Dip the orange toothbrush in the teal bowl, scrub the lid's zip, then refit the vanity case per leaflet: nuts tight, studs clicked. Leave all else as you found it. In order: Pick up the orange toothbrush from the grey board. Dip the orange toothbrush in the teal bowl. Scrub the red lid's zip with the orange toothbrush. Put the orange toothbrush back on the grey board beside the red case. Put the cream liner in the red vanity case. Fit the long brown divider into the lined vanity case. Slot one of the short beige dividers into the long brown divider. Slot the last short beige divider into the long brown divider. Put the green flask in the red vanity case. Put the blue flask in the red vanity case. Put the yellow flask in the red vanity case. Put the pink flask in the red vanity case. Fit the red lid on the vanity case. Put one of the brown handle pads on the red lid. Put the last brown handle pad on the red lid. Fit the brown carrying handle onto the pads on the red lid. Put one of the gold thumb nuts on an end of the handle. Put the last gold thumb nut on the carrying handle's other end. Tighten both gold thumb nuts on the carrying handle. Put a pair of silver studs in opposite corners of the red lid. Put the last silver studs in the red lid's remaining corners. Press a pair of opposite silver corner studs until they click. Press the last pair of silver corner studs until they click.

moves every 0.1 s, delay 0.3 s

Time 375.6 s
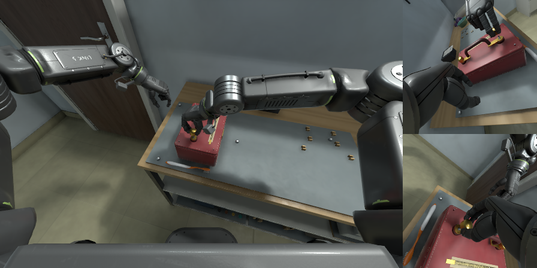C553 R494596326500600500414500550016t513525604i520553605m505555605r492535547l482535543e588542302 L463596359500600500400500491015t513480604i513441605m506464562r492466555l482467550e407534296 E500552

R500505499
R501510499501500500500e499503501
R501513499
R501512499
R500510499
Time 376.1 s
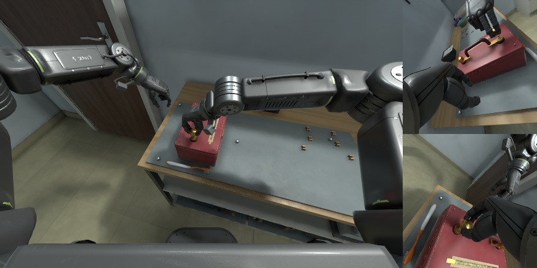C553 R494597326500600500414500550016t513525604i520553605m505555605r492535547l482535543e588542302 L463596359500600500400500491015t513480604i513441605m506464562r492466555l482467550e407534296 E500552

R500507499
R500505499t500514496m500491496r500501499
hold
hold
hold
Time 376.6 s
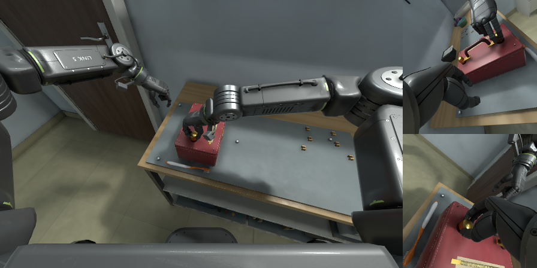C553 R494602326500600501414499550016t514525604i520553605m505554605r492535547l482535543e588545302 L463596359500600500400500491015t513480604i513441605m506464562r492466555l482467550e407534296 E500552

Rt500508498i499497499m500496499
R501501499t500501500i500501500m500500501
Rt500499500m500501500
Rt500499500i500502500m500502500
Rt500498500i500502500m500502499
